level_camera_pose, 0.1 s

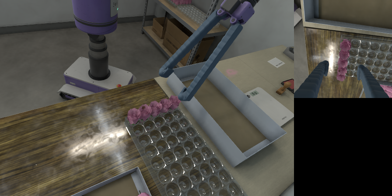R 169 411 455, -42 88 -23, 49 0 -87, 100. Camera 597, 12 74 66, 99 -16 0
R542603364458588477549500413100

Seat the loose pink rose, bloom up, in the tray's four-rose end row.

done
